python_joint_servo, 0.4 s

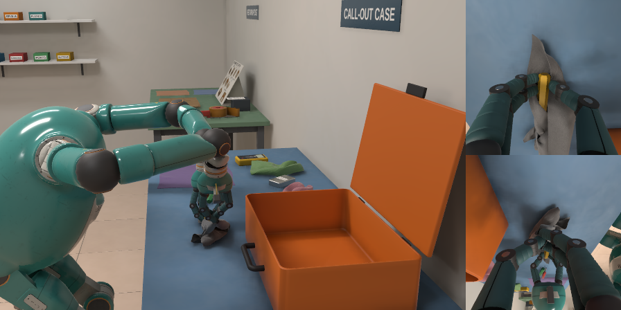R joints 93 98 -55 107 -62 80 33, 476 -309 890, 0 34 -94, -100 0 0, 0, tips 0 -5 145, 12 2 147, -12 4 147. L joints 128 19 -83 75 -81 84 77, 472 -138 819, 0 0 -100, 99 -11 0, 13, tips 0 16 146, 12 -14 147, -12 -15 147. Torso joints 343. Base. Camera 346 -1591 1419, 13 95 -27, 99 -14 -1
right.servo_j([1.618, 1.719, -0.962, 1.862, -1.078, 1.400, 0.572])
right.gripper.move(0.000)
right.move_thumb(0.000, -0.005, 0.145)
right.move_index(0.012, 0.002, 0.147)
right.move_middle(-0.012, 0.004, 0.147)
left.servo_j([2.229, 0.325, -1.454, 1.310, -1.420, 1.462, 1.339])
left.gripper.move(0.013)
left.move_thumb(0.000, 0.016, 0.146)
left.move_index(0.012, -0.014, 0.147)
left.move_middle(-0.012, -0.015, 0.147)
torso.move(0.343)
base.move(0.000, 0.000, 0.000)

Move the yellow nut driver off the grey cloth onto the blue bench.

right.move_thumb(0.000, 0.018, 0.130)
right.move_index(0.012, -0.019, 0.135)
right.move_middle(-0.012, -0.016, 0.136)
left.servo_j([2.236, 0.345, -1.439, 1.329, -1.412, 1.462, 1.341])
left.gripper.move(0.000)
left.move_thumb(0.000, -0.001, 0.138)
left.move_index(0.012, -0.001, 0.141)
left.move_middle(-0.012, 0.000, 0.141)
